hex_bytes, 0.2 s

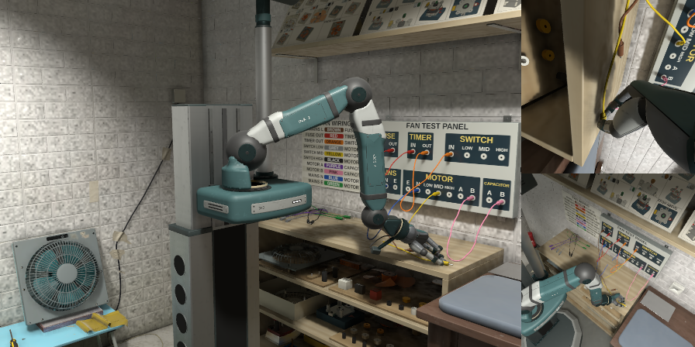R 524 446 1327, 63 59 -51, 63 -1 78, 0, tips 15 36 124, 16 59 125, 6 44 70. Base. Camera 457, 0 14 99, 100 1 0

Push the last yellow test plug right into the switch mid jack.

800800800800800800FFF8008008008008008007FF8017CB800800800
